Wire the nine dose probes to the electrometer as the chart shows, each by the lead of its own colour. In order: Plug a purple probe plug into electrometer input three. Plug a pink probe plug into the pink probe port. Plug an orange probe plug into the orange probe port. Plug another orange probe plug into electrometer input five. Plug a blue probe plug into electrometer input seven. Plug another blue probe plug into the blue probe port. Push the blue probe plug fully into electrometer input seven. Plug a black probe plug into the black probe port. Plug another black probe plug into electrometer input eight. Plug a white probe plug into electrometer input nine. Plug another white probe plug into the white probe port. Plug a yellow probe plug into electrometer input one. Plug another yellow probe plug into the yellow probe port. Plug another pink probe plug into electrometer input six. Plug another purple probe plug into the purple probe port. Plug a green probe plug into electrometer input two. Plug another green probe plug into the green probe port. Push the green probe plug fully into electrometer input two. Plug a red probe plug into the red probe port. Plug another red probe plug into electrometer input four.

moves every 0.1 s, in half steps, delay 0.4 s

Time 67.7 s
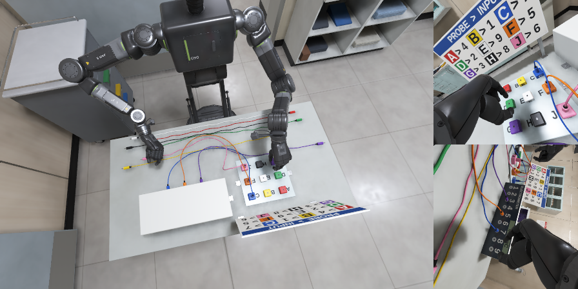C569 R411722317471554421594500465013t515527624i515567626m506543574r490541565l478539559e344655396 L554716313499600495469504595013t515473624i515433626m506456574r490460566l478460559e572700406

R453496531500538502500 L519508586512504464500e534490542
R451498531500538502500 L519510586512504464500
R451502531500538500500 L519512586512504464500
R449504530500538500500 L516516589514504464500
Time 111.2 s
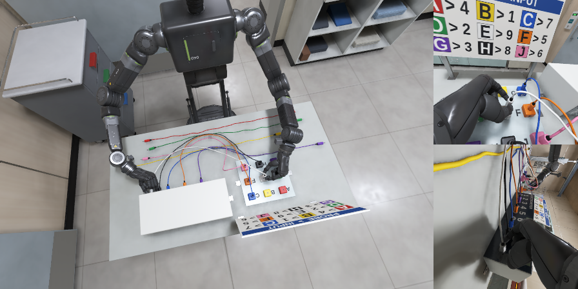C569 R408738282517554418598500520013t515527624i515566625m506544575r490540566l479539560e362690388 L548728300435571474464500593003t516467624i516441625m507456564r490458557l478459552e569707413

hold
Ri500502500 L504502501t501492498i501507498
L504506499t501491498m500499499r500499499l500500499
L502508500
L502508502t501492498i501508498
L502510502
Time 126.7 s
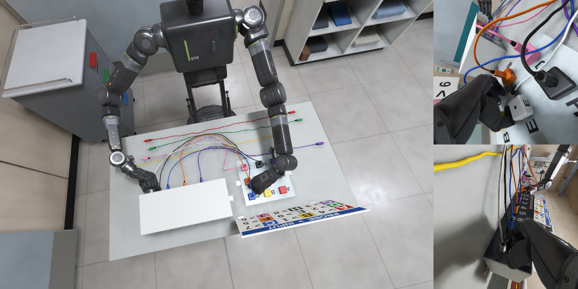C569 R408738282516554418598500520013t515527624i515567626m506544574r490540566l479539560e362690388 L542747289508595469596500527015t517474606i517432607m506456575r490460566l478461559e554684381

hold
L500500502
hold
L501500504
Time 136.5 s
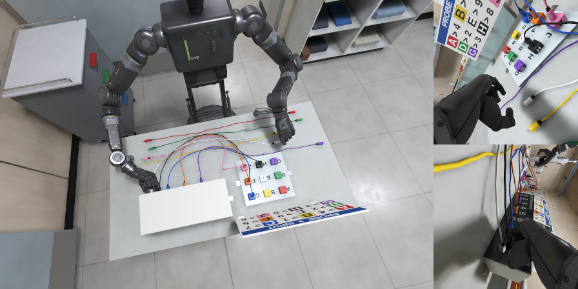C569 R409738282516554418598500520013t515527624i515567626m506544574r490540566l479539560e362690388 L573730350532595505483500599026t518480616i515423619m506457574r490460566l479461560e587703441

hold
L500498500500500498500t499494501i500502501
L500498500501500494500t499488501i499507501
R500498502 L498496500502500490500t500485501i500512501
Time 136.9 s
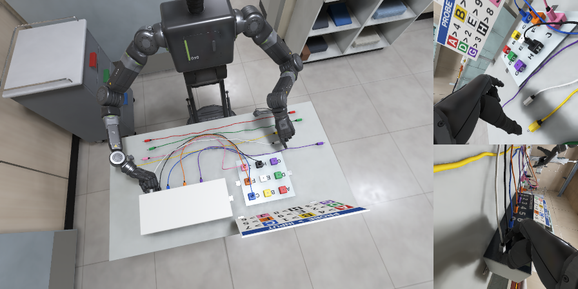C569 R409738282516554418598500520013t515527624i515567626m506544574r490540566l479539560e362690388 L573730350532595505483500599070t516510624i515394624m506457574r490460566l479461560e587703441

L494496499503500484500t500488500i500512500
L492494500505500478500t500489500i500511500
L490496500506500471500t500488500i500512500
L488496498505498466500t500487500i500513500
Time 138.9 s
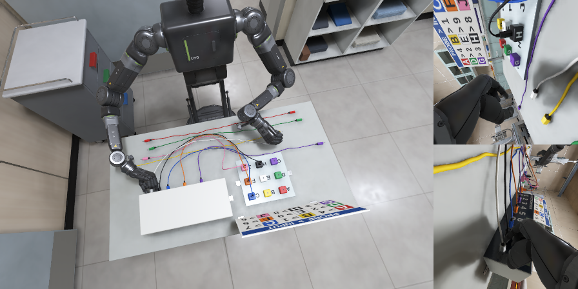C569 R408738282516554418598500520013t515527624i515567626m506544574r490540566l479539560e362690388 L568728350583554516481500598011t515472624i516435625m506457574r490460566l479461560e576708424

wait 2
L502516502e502498500
L502532502
L502546500500498500500
L502556500
L502554502
L500546502
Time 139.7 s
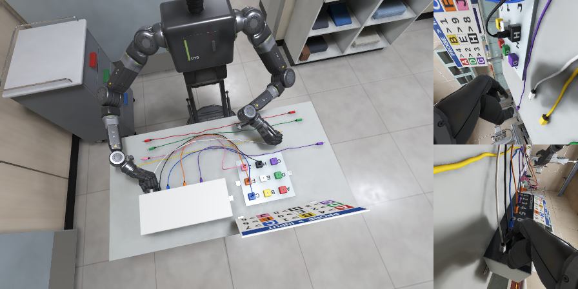C569 R408738282517554418598500520013t515527624i515567626m506544574r490540566l479539560e362690388 L568731350582554516481500598013t515473624i516434625m506457575r490460566l478461560e576708424

L500536502
L502528502t500498500i500501500
L502518502t500496500i500504500
L500512500t500496500
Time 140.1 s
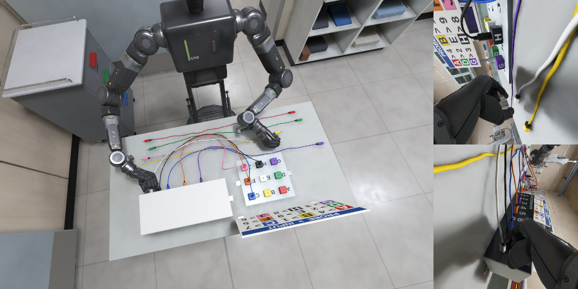C569 R408738282516554418598500520013t515527624i515567626m506544574r490540566l479539560e362690388 L568742350582554517480500598013t515473624i516434625m506457575r490460566l478461560e574710426

L500508500500498502500t500496500i500504500
L502510502t501496500i501505500
Lt501496500
Lt501496500i501506500
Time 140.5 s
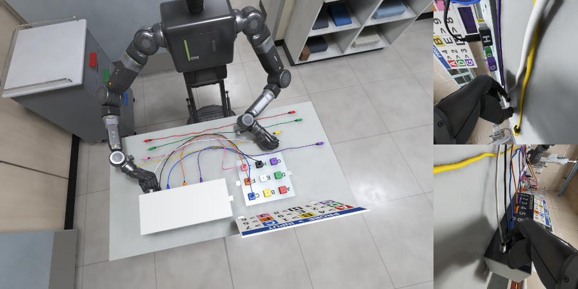C569 R408738283517554418598500520013t515527624i515567626m506544574r490540566l479539560e362690388 L568747350582554517480500598010t514471624i515435625m506457575r490460566l478461560e572712427

Lt501496500i501507500
Lt501496500i501508499
Lt501497499i501506498m500500499l500500499
L503512505t502492497i502511496m500500498r500500498l500500498
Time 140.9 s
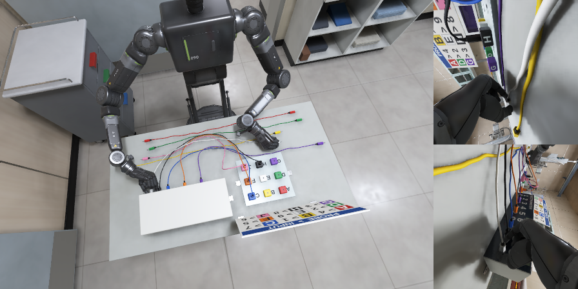C569 R408738283517554418598500520013t515527624i515567626m506544574r490540566l479539560e362690388 L568747349582554517479501598006t514468624i515437626m506457575r490460566l478461560e572712427

Lt502487495i503515494m500500497r500500497l501500497
Lt502486495i503517494m500500497
Lm500500497r500500497l501499497
Lm500500497r500500497
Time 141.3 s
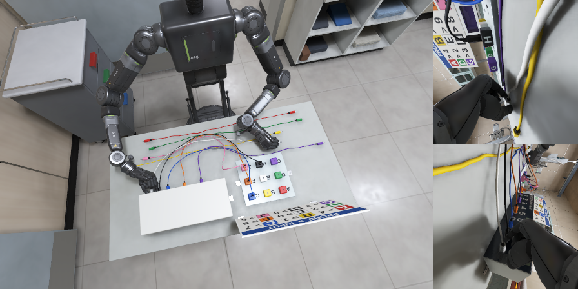C569 R408738283517554418598500520013t515527624i515567626m506544574r490540566l479539560e362690388 L568747349582554517479502598004t514466625i515439626m506456574r490460566l478461560e572712427

L501502504t502486496i503518494m500500497l501499498
L502488502i503519493m500500497r500500497l500500498
L503468495500500508500m500500497l500500498
L503452486497500516500t500488496i502513496m500500497r500499497l500500498
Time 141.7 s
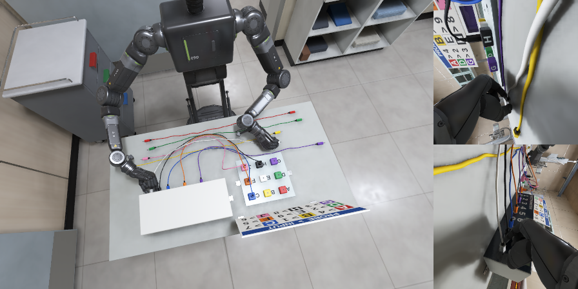C569 R408738283517554418598500520013t515527624i515567626m506544574r490540566l479539560e362690388 L568747349582554517479502598002t515464624i515439626m506456571r490460562l479461556e572712427

L503448478493498525500t499492497i501507498m500500497l500499498e515482487
L504448472491496531500t499493497i501506498m500500497e515482485
L503450466489496534500t499493498m500499498r500499499
L502454464488496536500r500498499l500499499
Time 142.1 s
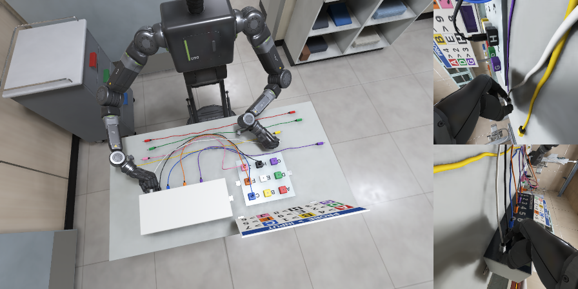C569 R408738282517554418598500520013t515527624i515567626m506544574r490540566l479539560e362690388 L568743348580558517479500598002t516465624i516442625m507456567r490460559l479460554e573712426

L502456462488496536500
L502460462488498536500
L498466461488498536500
L498470461488496536500
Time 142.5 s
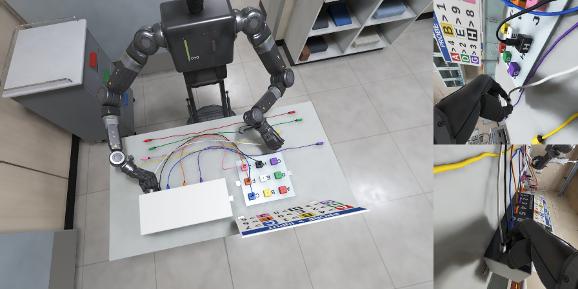C569 R408738282517554418598500520013t515527624i515567626m506544574r490540566l479539560e362690388 L568734342564575514477502597003t515466624i516441625m507455564r490459557l478459552e575708423

L496472460488496536500
L495474458488498536500
L495478458489498534500
L493482458489496534500
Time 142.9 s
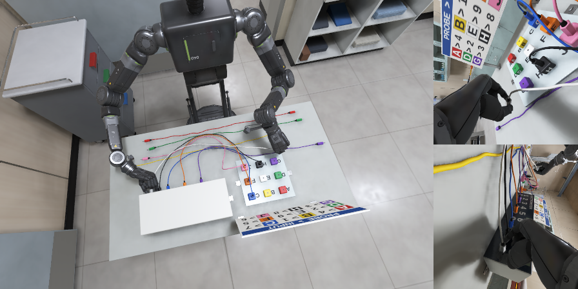C569 R408738282516554418598500520013t515527624i515567626m506544574r490540566l479539560e362690388 L567726333541591508474503596003t515466624i516441625m507455564r490457557l478458551e575707420

L489486457488496536500
L487488456488496536500
L484492460488496536500
L482496459486496536500
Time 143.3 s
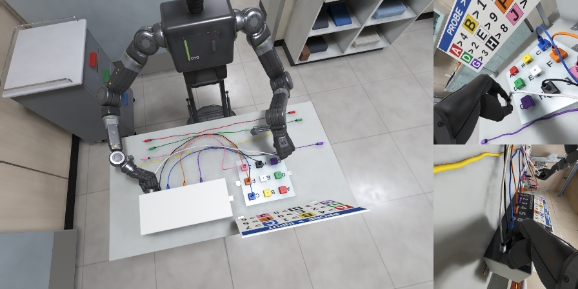C569 R408738282516554418598500520013t515527624i515567626m506544574r490540566l479539560e362690388 L564722323516599502471503596003t515466624i516441625m507455564r490457557l478458551e573706415

L480502459486496536500
L476510460488498536500
L472516466488498536500
L472524470489496534500t499491497
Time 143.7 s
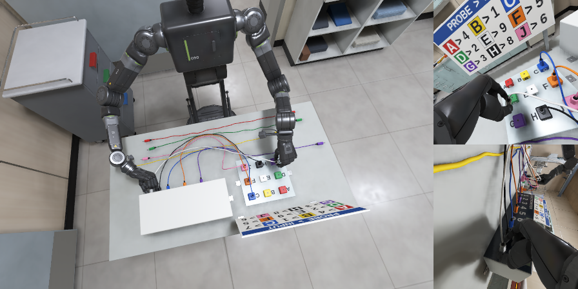C569 R408738282516554418598500520013t515527624i515567626m506544574r490540566l479539560e362690388 L560720313489599494467502594003t515466624i516441625m507455564r490457557l478458551e569706410

L474530476490496530500t499492497
L477532483491496525500
L486532491494498517500
L491528496
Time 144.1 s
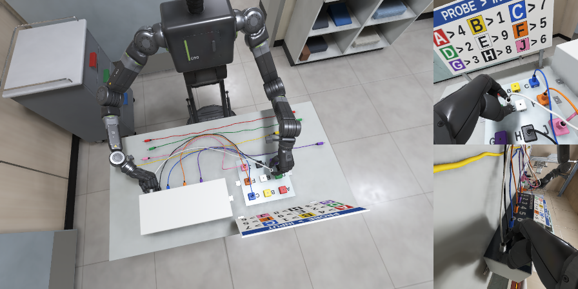C569 R408738282516554418598500520013t515527624i515567626m506544574r490540566l479539560e362690388 L553723304463592485465501594003t515466624i516441625m507455564r490457557l478458551e563708408

L498518500
L500508502
hold
hold
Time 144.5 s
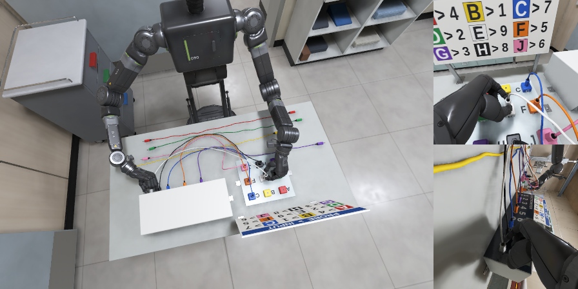C569 R408738282516554418598500520013t515527624i515567626m506544574r490540566l479539560e362690388 L548729300449584480463500593003t514465624i516441625m507455564r490457557l478458551e558711408

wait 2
L502500502
L501504504t501492498i501508498
L501506504
L502508502
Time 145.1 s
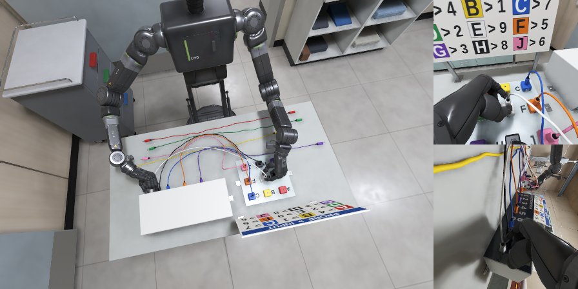C569 R408738282516554418598500520013t515527624i515567626m506544574r490540566l479539560e362690388 L548731300449584480463500593003t514465624i516441625m507455564r490457557l478458551e557711408

L502508502
L502508502
hold
Lt500490497i501509497m500500499r499500499
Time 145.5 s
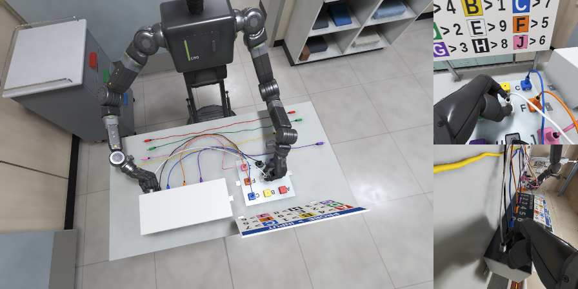C569 R408738282516554418598500520013t515527624i515567626m506544574r490540566l479539560e362690388 L548732300449584480463500593003t514465624i516441626m507455564r490457557l478458551e557711409

Lt501489496i502511496
L502502502t501487496i502512496
L502504502t501484495i503515495
L501512504t501482494i503516494r500499500
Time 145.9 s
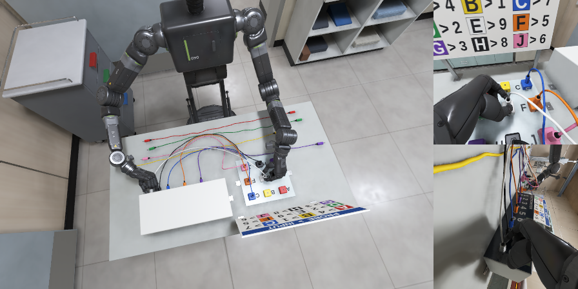C569 R408738282517554418598500520013t515527624i515567626m506544574r490540566l479539560e362690388 L548734300449584480463500593003t515465624i516441626m507455564r490457557l478458551e557712409

L501518504i503517493
L501516504
hold
hold
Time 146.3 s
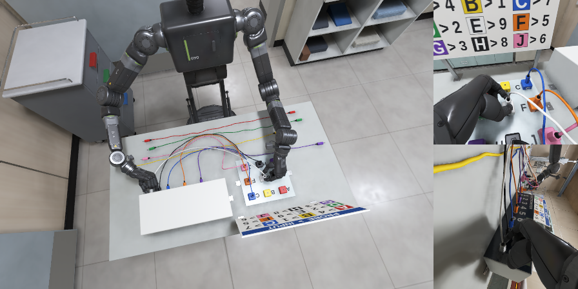C569 R408738282517554418598500520013t515527624i515567626m506544574r490540566l479539560e362690388 L548734300449584480463500593002t515465624i516441626m507455563r489457556l478458551e557712409

L501514504
L501520504t502472488i504526488
L501526504t503463480i506536480
L503534505t504462479i507536479
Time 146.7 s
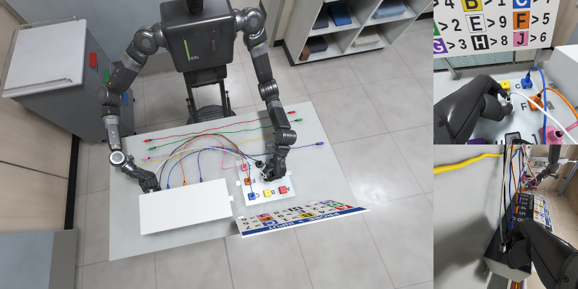C569 R408738283517554418598500520013t515527624i515567626m506544574r490540566l479539560e362690388 L548735300449584479463500593001t516464624i517441625m507455563r490457556l478458551e557712410

L503538507t503462479
L501540506t503464480i508537478
L501536504
L501538506
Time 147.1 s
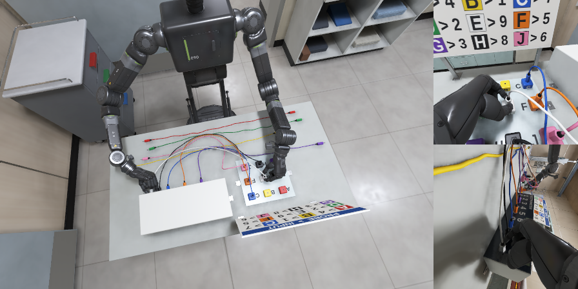C569 R408738283517554418598500520013t515527624i515567626m506544574r490540566l479539560e362690388 L548736300449583478463501593000t517463624i516442625m507455563r490457556l478458551e557712410

L501538506
hold
hold
hold
